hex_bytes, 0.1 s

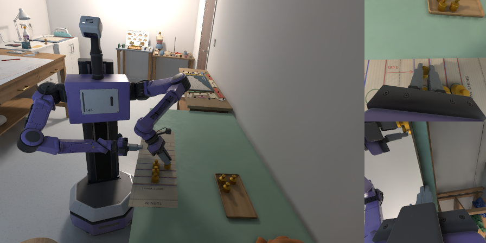R -162 714 1040, 100 0 6, 0 100 0, 0. L 0 665 879, 61 79 -9, -14 -1 -99, 17. Base. Camera 715, 5 45 89, 99 -11 0

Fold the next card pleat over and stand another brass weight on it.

8097CD7F7800800800FFF800800800800800800FFF800800800
